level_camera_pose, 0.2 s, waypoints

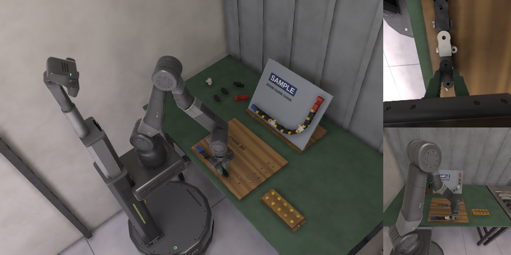R -55 1347 863, 0 100 0, 81 1 59, 21. Base. Camera 1393, -12 76 64, 99 15 0
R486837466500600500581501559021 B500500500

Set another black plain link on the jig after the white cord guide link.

R486838466500600500581500558012
